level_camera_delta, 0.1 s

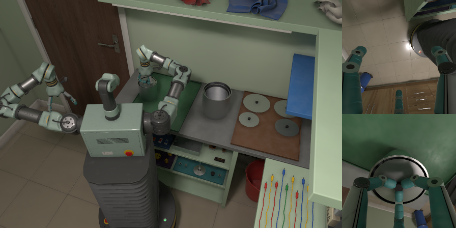R -194 1227 1407, 0 100 0, -42 0 -91, 12, tips 0 -15 131, 12 6 130, -12 7 131. L -671 1141 1151, 0 100 0, 100 0 0, 142, tips 0 82 147, 71 -41 147, -71 -41 147. Base. Camera 1351, -2 74 68, 100 3 0

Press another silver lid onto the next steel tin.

R499511500500500500488t500501499i498498498m502499499 L500500500 B500500500
